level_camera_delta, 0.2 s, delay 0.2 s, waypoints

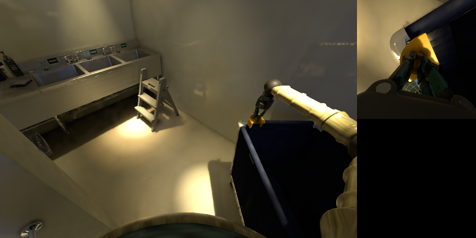R 547 643 742, -1 100 0, 70 1 -72, 15. Base. Head -5 42. Camera 767, 0 67 74, 100 0 0

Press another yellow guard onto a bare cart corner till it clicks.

R453519554500500499485 E500500
